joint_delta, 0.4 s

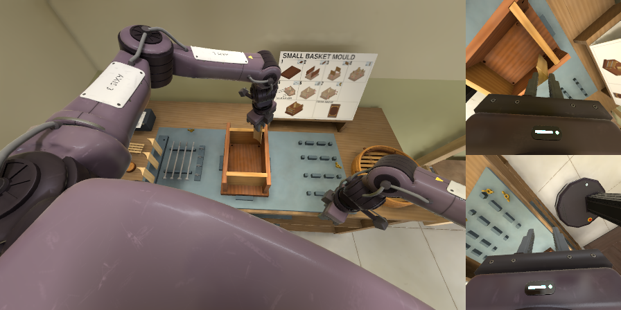R joints 79 53 -108 117 -70 -17 77, 364 -207 204, -1 -1 -100, -97 26 0, 38. L joints 88 23 -107 73 -65 -2 28, 586 116 243, 14 -4 -99, 91 -39 15, 21. Torso joints 931. Base. Head 25 60. Camera 118 27 824, 44 21 -87, 42 -91 0

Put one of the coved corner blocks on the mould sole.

R502502501504498501502500 L460332434205476648407479 T498 B500500500 E499500
